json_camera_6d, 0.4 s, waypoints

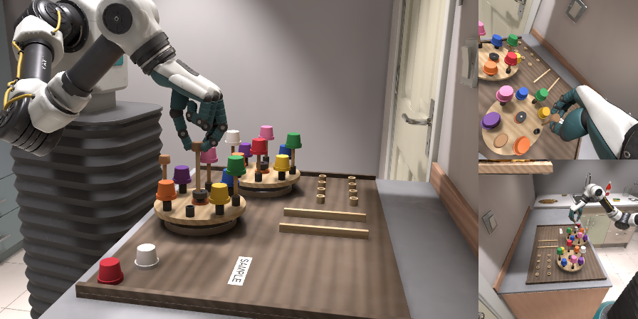R -67 -28 780, 0 96 27, 100 1 -2, 12, tips 15 31 124, 24 57 125, 6 58 125, -10 43 56, -22 42 51. Base. Camera 350, 0 -96 -26
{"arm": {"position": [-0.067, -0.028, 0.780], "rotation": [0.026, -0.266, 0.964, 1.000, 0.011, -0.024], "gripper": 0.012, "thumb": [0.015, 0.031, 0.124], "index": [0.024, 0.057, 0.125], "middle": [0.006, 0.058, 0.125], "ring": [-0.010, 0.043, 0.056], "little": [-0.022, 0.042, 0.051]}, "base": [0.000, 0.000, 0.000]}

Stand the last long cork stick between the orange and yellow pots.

{"arm": {"position": [-0.070, -0.020, 0.780], "rotation": [0.026, -0.265, 0.964, 1.000, 0.011, -0.023], "gripper": 0.000, "thumb": [0.016, 0.042, 0.121], "index": [0.022, 0.050, 0.124], "middle": [0.006, 0.054, 0.123], "ring": [-0.010, 0.043, 0.056], "little": [-0.022, 0.042, 0.051]}, "base": [0.000, 0.000, 0.000]}
